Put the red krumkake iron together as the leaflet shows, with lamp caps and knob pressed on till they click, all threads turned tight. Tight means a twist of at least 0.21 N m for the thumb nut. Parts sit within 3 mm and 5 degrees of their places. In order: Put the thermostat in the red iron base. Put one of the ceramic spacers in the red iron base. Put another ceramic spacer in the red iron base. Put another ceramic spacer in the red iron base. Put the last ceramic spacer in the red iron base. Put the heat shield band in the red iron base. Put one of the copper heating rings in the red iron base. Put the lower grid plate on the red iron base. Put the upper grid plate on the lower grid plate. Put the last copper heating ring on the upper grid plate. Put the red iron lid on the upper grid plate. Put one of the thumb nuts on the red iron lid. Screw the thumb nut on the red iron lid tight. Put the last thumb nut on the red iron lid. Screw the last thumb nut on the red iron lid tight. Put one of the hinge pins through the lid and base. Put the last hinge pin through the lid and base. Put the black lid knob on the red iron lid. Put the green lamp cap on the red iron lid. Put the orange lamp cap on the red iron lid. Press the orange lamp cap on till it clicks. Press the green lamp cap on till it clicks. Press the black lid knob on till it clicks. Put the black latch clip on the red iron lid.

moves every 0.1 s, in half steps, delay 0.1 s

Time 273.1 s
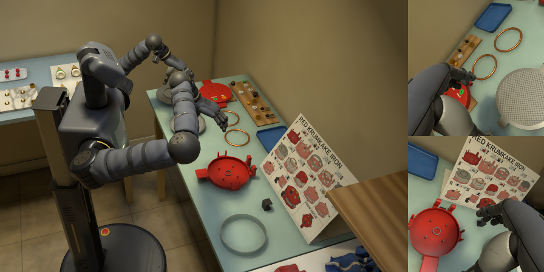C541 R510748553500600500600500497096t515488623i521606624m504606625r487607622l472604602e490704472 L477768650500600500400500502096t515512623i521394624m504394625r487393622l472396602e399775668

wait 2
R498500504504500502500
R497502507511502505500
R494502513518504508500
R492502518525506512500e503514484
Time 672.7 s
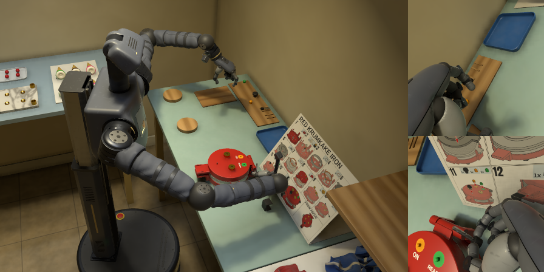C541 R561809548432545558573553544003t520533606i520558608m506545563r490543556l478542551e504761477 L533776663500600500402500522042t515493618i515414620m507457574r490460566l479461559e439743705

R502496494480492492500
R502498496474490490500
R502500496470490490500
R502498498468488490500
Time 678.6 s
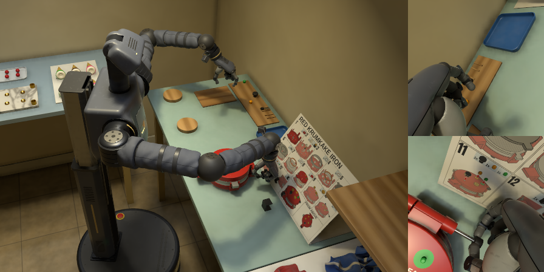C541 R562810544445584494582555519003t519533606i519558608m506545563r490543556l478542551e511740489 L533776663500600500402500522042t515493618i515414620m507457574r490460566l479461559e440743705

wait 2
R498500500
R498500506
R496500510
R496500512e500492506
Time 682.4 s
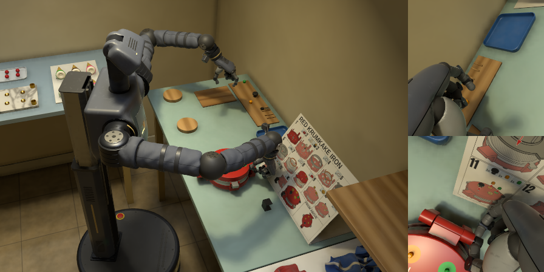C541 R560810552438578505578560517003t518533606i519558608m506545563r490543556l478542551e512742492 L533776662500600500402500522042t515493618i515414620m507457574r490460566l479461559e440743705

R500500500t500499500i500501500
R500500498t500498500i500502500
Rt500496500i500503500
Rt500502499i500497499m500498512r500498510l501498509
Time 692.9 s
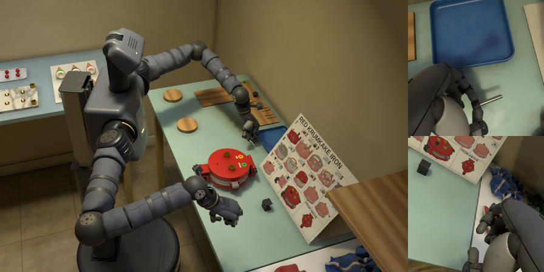C541 R524777463500600501599500514012t518528607i517566608m507543574r490540566l479539559e428742427 L558810599480582447425452454004t518467606i518441608m506455562r490457556l478458551e499741676

L483500440488532504500e514510482
L485500446488528504500
L487498458490522504500
L492498472494516502500
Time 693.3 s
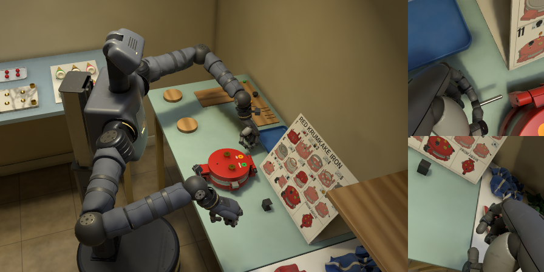C541 R524777463500600501599500514012t518528607i517566608m507543574r490540566l479539559e428742427 L554810587465577446419447476004t518467606i518441608m506455562r490457556l478458551e502743671

L496498484
L498500496498502500500
Lt499494497
hold
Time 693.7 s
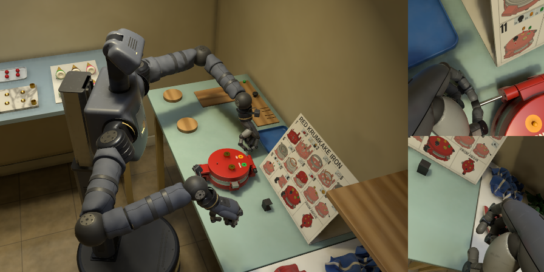C541 R524777463500600501599500514012t518528607i517566608m507543574r490540566l479539559e428742427 L553810584462575446418446482004t518467606i518441608m506455562r490457556l478458551e503744670

hold
L500498498
L500496496
L500496496
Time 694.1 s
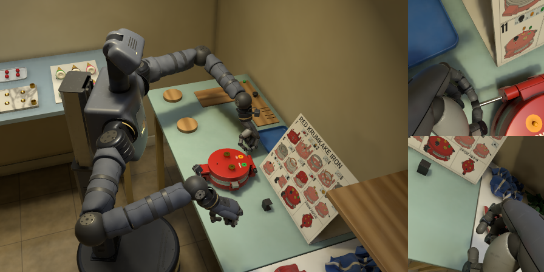C541 R524777463500600501599500514012t518528607i517566608m507543574r490540566l479539559e428742427 L553810584462575446418446482004t518467606i518441608m506455562r490457556l478458551e503744670

L502500496
L502500494
hold
L500500496
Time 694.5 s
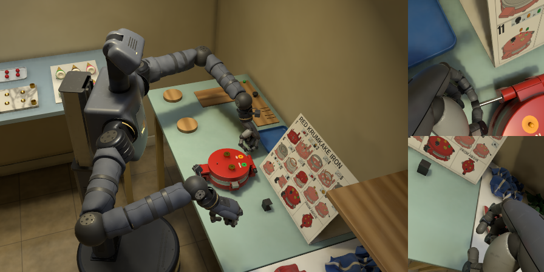C541 R524777463500600501599500514012t518528607i517566608m507543574r490540566l479539559e428742427 L553810583462575446418446482004t518467606i518441608m506455562r490457556l478458551e504744669

L500500496
L500500496
hold
hold
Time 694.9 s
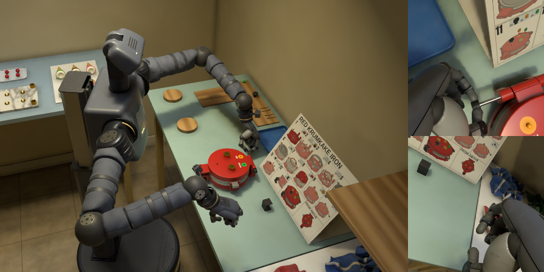C541 R524777463500600501599500514012t518528607i517566608m507543574r490540566l479539559e428742427 L554810582462575446418446482004t518467606i518441608m506455562r490457556l478458551e504744669

hold
L500500498
L502500494498500502500
L502500490
L502500488
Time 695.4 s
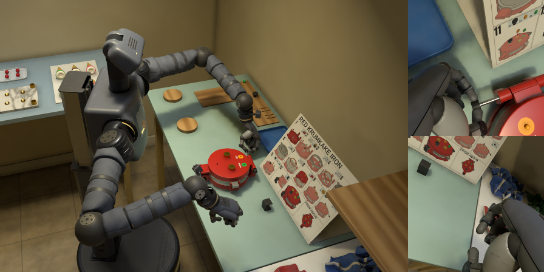C541 R524777463500600501599500514012t518528607i517566608m507543574r490540566l479539559e428742427 L554810581462574445418445482004t518467606i518441608m506455562r490457556l478458551e505744668

L502498490
L502498490
L502498492
L502500492
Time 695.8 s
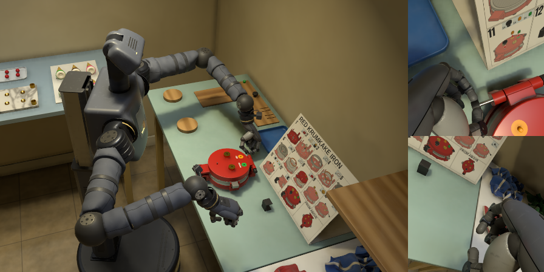C541 R524777463500600501599500514012t518528607i517566608m507543574r490540566l479539559e428742427 L554810579462574445418445482004t518467606i518441608m506455562r490457556l478458551e506745666

L500500494
L500500494
L502500494
L502500492
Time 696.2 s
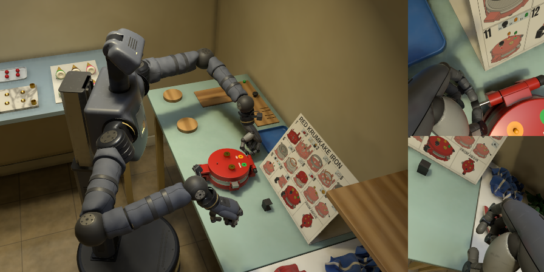C541 R524777463500600501599500514012t518528607i517566608m507543574r490540566l479539559e428742427 L555810578462574445418445482004t517467606i518441608m506455562r490457556l478458551e507745665

L502498490
L502498488
L502500488
L502500490
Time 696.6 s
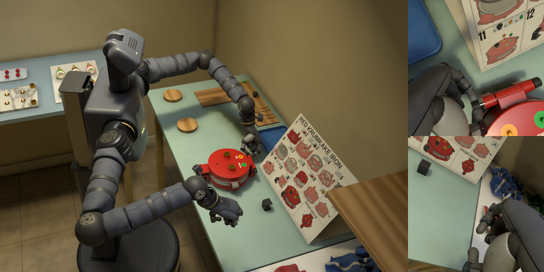C541 R524777463500600501599500514012t518528607i517566608m507543574r490540566l479539559e428742427 L555809576462574445418445482004t517467606i518441608m506455562r490457556l478458551e507745663

L500500492
hold
Lt500493497i502510495
L500500498500502500500t500494497i502509495
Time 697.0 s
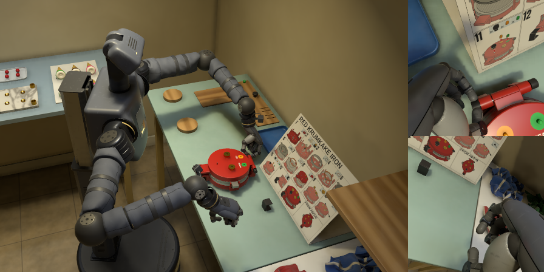C541 R524777463500600501599500514012t518528607i517566608m507543574r490540566l479539559e428742427 L555810574462574445418445482004t517467606i518441608m506455562r490457556l478458551e508745662

hold
Lt500492496i502510495
Lt500496498i501505497
Lt499500500i499500500
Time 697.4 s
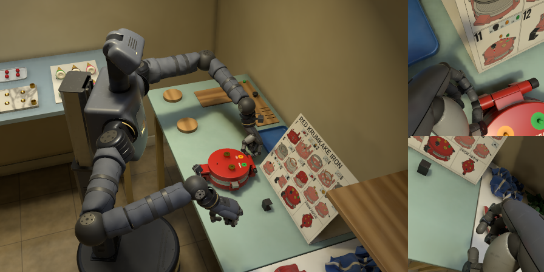C541 R524777463500600501599500514012t518528607i517566608m507543574r490540566l479539559e428742427 L555810575461575446418445483004t517467607i519441608m506455562r490457556l478458551e508745662

Lt500502500i499498500
Lt500503500i499497500
Lt500505501i500496500
Lt500506501i500493500m500501503r500501502l500501501
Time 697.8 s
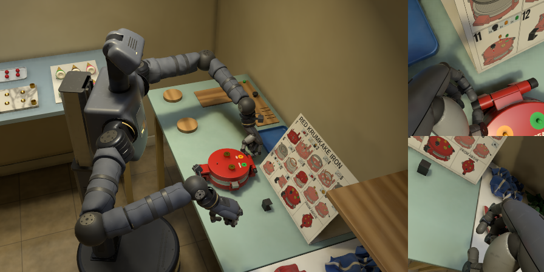C541 R524777463500600501599500514012t518528607i517566608m507543574r490540566l479539559e428742427 L556809574461574446418445483008t517470607i518439608m506455562r490457556l478458551e508745662

Lt500505500i500495500m500501506r500503504l501503503
Lt500505500m500500507r500501505l500501504
Lt500504499m500500506r500501503l500501503
Lm500500505r500499504l501501505
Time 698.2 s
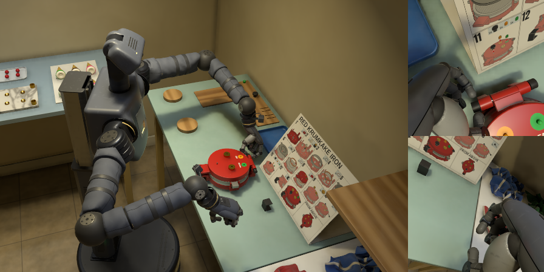C541 R524777463500600501599500514012t518528607i517566608m507543574r490540566l479539559e428742427 L556809574461574446418445483014t517474606i518434608m506456569r490459560l478460554e508745662

L496498506m500501504
L494492518t500501500m500501503r500499503l501501504e492486516
L494476526t500499501r500500502
L496456526t500496500
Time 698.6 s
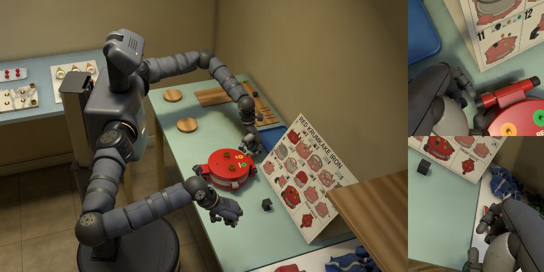C541 R524777463500600501599500514012t518528607i517566608m507543574r490540566l479539559e428742427 L555808577461574446418445483016t517476606i518434608m506457574r490458564l479461559e507744663

L496450516r500501501
L498458508t500498500r500501501
L498472502
L500488500r500501501
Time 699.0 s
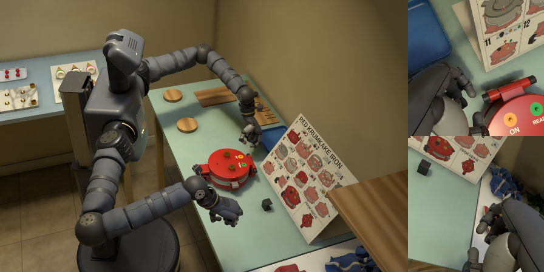C541 R524777463500600501599500514012t518528607i517566608m507543574r490540566l479539559e428742427 L554799580462575446418445483012t517473606i518434608m506457574r490459565l479461559e505740667

hold
hold
Lt501500501i499499501m500500501
Lt501506509i499491511m499499512
Lt502520517i501476517m498488533
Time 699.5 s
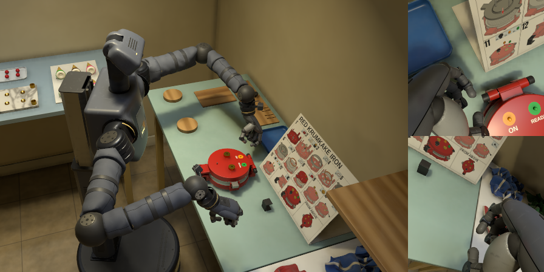C541 R524777463500600501599500514012t518528607i517566608m507543574r490540566l479539559e428742427 L554798580461574446418445483013t517473607i517433609m506457575r490460566l479461559e505739667

Lt501531516i505467514m499458547
Lt498532508i504474505m501445539
Li505488500m502450518
Lt497510498i503495498m502471502
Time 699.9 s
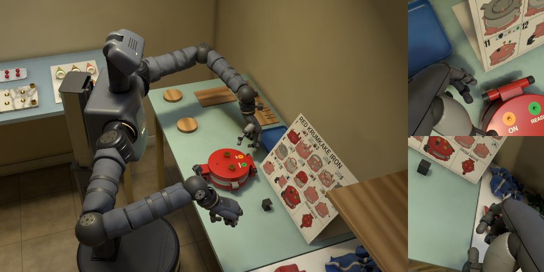C541 R524777463500600501599500514012t518528607i517566608m507543574r490540566l479539559e428742427 L554798580461574446418445483085t517506625i521398626m505413626r490460566l479461559e505739667

hold
hold
Lm500499500
hold
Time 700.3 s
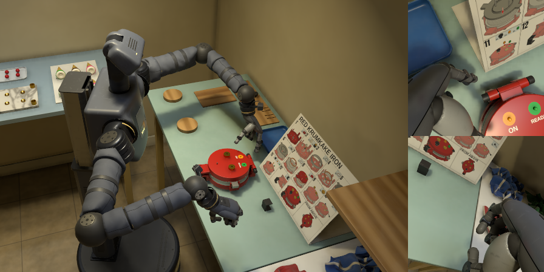C541 R524777463500600501599500514012t518528607i517566608m507543574r490540566l479539559e428742427 L554798580461574446418445483096t515512623i523399626m507394625r490460566l479461559e505739667

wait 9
L504500522504496500500t500490502i501501500m500505501
L507500546508492498500t500482502i501509500m500513501
L511500572512486496500m500512500
L513500588516484496500t500488500m500511500e474482534
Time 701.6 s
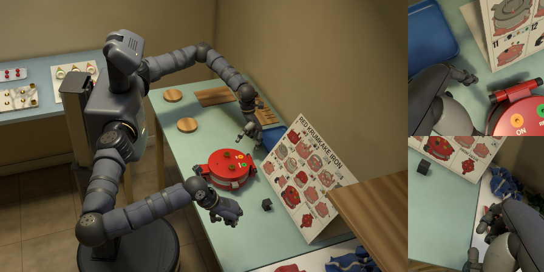C541 R524777463500600501599500514012t518528607i517566608m507543574r490540566l479539559e428742427 L555798584463576447419446479088t515504624i524402627m507399626r490460566l479461559e504739669

L515502598518482496500t500489500i500506499m500511500e467482540
L517502602518482496500t500487500i500510500m500512500e467488538
L517504604518482496500t500494500i500510500m500512500e470492534
Re500508500 L517504604518482496500t500497500i500511500m500510500e472492532
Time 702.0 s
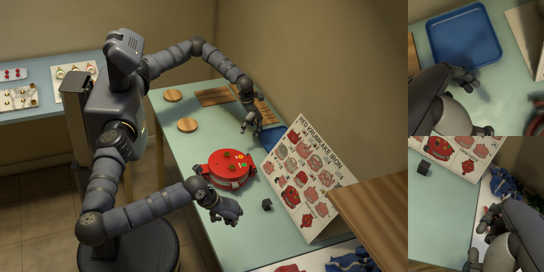C541 R525777463500600501599500514012t518528607i517566608m507543574r490540566l479539559e428741427 L559799605472583452421452462059t515487625i524413626m507414626r490460566l479461559e497736677

L517502602518480496500t500498500i500504500m500506500e472490526
L517502602520480496500i500505500m500504500
L519500602520482496500t500501500i500501500m500501500
L517502602520482496500t500494499i499506499m500504499r500500499
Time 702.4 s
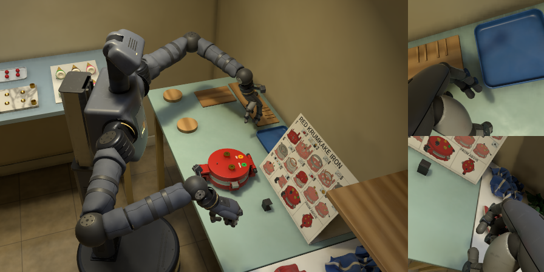C541 R524777463500600501599500514012t518528607i517566608m507543574r490540566l479539559e428743427 L563800628481590461426461445045t515483625i524422626m506424626r490460566l479461559e491734683

L517504602518482494500t500499500i500502500m500500499r499500500
L517504604518482494500i500501500r499500500e484498514
L517504602520482496500e488494510
L519502600520480496500e492498506
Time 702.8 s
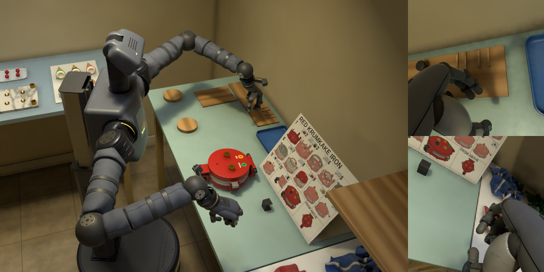C541 R524777463500600501599500514012t518528607i517566608m507543574r490540566l479539559e428742427 L567801650489595471434471431041t515481625i524425626m506425625r490460566l479461559e486734687

L519504600518480496500r501500500e492504506
L519504602518480496500e494502504
L517504604520482496500e496500502
L517504602520482494500
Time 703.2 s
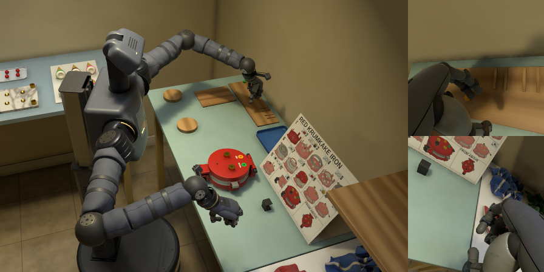C541 R525777463500600501599500514012t518528607i517566608m507543574r490540566l479539559e428742427 L571802673495598483444483419042t515482625i524425626m507424625r490460566l479461559e485734689

L517502594518482494500
L515502584516484496500
L511502564512488498500
L509502544508492498500
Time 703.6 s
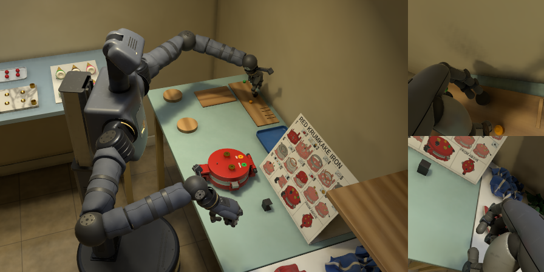C541 R524777463500600501599500514012t518528607i517566608m507543574r490540566l479539559e428742427 L575802694499600496455496411042t515482625i524425626m507424625r490460566l479461559e486736688

L506500520506496498500
L500500506
hold
hold
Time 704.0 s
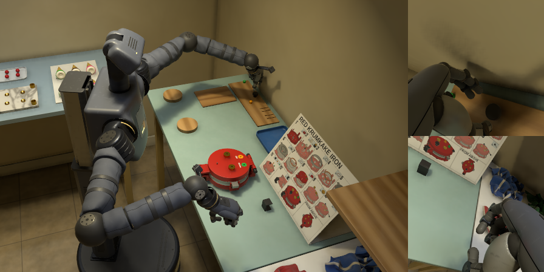C541 R524777463500600501599500514012t518528607i517566608m507543574r490540566l479539559e428742427 L576803700500600500458500409042t515482625i524425626m507424625r490460566l479461559e487737687

L502514498
L502530498
L502542498e510508492
L500542498
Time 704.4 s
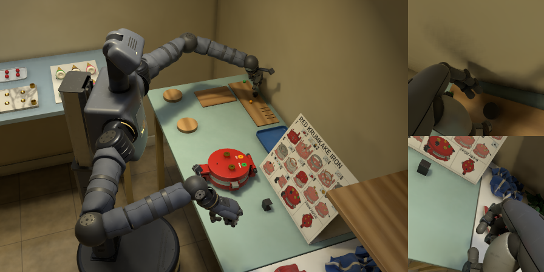C541 R524777463500600501599500514012t518528607i517566608m507543574r490540566l479539559e428742427 L576806700500600500458500409042t515482625i524425626m507424625r490460566l479461559e487738687

L500536498
L498528500
L500514500
hold
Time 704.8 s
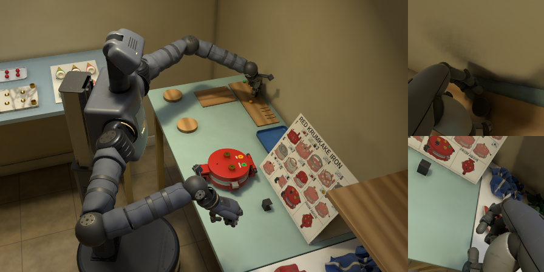C541 R524777463500600501599500514012t518528607i517566608m507543574r490540566l479539559e428742427 L576814700500600500458500409042t515482625i524425626m507424625r490460566l479461559e489740686

hold
Lt500495500i500505500m500503501
Lt500494500i500506500m500504501
Lt500494500i500506500m500504501
Lt500494500i500506500m500506500
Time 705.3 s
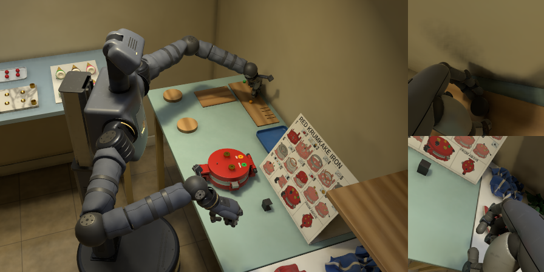C541 R524777463500600501599500514012t518528607i517566608m507543574r490540566l479539559e428742427 L576814699500600500458500409036t515479625i524428626m506427626r490460566l479461559e489740686

Lt500495500i500506500m500506500
Lt500495500i500506500m500506500
Lt500494500i500506500m500506500
Lt500499499i500501499m500504499
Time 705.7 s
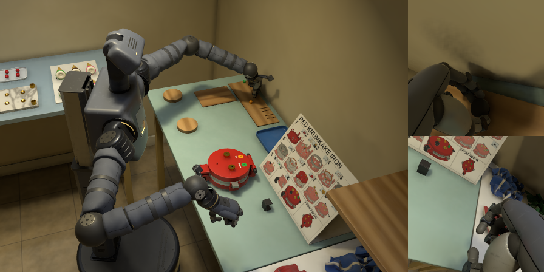C541 R524777463500600501599500514012t518528607i517566608m507543574r490540566l479539559e428742427 L576814699500600500458500409024t515474625i524435626m506433626r490460566l479461559e489740686

Lt500490497i499505498m500504498r500500499l500499499
Lt501482494i498508497m499507496r500500497l500500498
Lt502478493i498510497m499508496l501500497
Lt502483495i499508498m500507497r500500497l501500497
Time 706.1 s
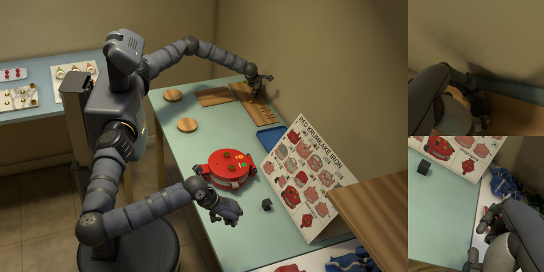C541 R524777463500600501599500514012t518528607i517566608m507543574r490540566l479539559e428742427 L576814700500600500458500409022t515473624i524436625m506435625r490460565l479461559e489740686

Lt502485496r500500497
Ll500500498
Lr500500497l500500498
L500496500
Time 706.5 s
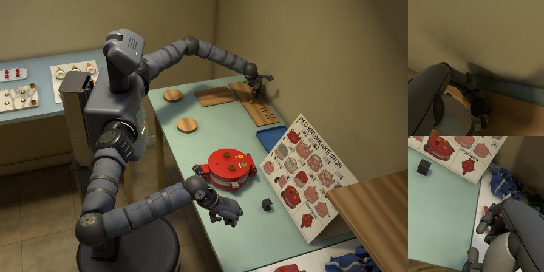C541 R524777463500600501599500514012t518528607i517566608m507543574r490540566l479539559e428742427 L576814699500600500458500409021t515472624i524436625m507434625r491460561l479461555e489740686

L498480498r499500497l500499498
L496462490
L485462460500504500500
L473472428500506500500r500499498l500499498
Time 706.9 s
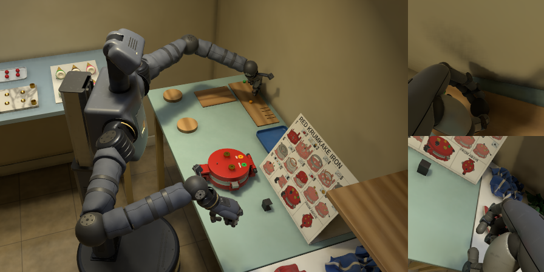C541 R524777463500600501599500514012t518528607i517566608m507543574r490540566l479539559e428742427 L576809698500600500458500409021t515472624i524436625m507434625r490460558l479460553e487738687

L467482410500506500500t502483495i498509497m499508497e488482508
L465486404498508500500t502481495i498510497m499509497e494484504
L463488404498508500500t502479494i498511497m499510497r500498499l500499499e496488502
L463488404500508502500t503478493m500510496e504490496
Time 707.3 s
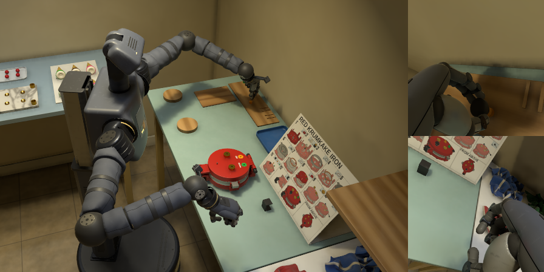C541 R524777463500600501599500514012t518528607i517566608m507543574r490540566l479539559e428742427 L568805678501600500453500412021t515472624i524436625m506435625r490459556l478459551e485735689

L463486402500508502500e512492490
L463484402500508502500i498512496e516490486
L463486402498508500500e520490482
L465486402498508500500e524488478
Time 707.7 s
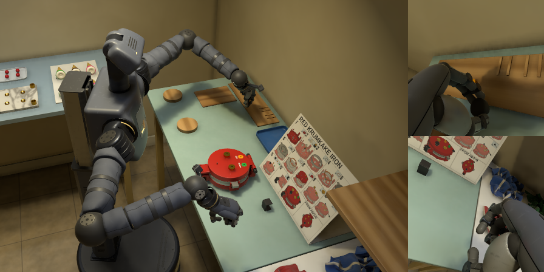C541 R524777463500600501599500514012t518528607i517566608m507543574r490540566l479539559e428742427 L561802660500600501448501414021t515472624i524436626m507435625r490458556l478458551e487733687

L465486404498506502500
L463486404500506502500
L463488404500508500500
L465488402500508500500e539486459
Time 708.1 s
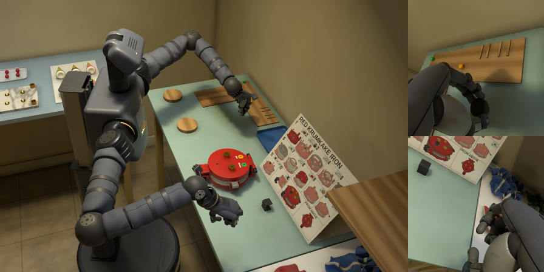C541 R524777463500600501599500514012t518528607i517566608m507543574r490540566l479539559e428742427 L552799637501600500444500417021t515472624i524436625m507435625r490458556l478458551e495731679

L465486404500508502500e543484449
L465484404500508502500e543488445
L463486404498508500500e541492443
L463488404498508500500e541492435
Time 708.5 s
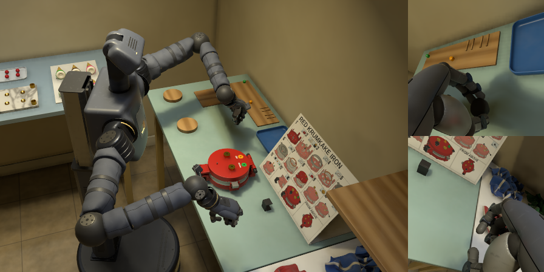C541 R524777463500600501599500514012t518528607i517566608m507543574r490540566l479539559e428742427 L545796616500600500439500421021t515472624i524436625m507435625r490458556l478458551e504728667

L463486402500508502500e539474425
L463486402500508502500e535464416
L463484404500508500500e529460406
L463486404500508500500e523460406
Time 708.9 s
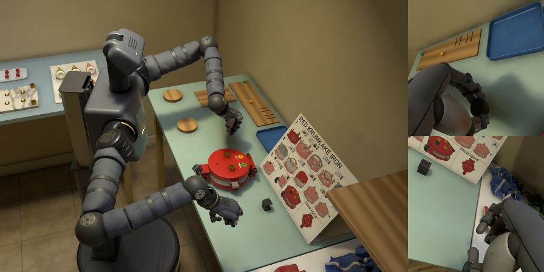C541 R524777463500600501599500514012t518528607i517566608m507543574r490540566l479539559e428742427 L537793594500600500434500425021t515472624i524436625m507435625r490458556l478458551e511722649

L465486404498506500500e517468404
L465486404498506502500e509464402
L463486404500508502500e503468402
L463486406500508500500e501484406
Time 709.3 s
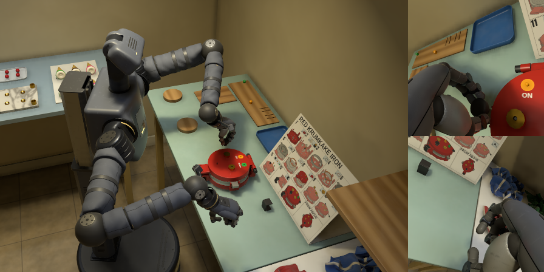C541 R525777463500600501599500514012t518528607i517566608m507543574r490540566l479539559e428742427 L529790574500600500430500428021t515472624i524436625m507435625r490458556l478458551e514714628

L467490412500508500500e499498414
L473498424498506500500
L483514454498504500500
L492526484
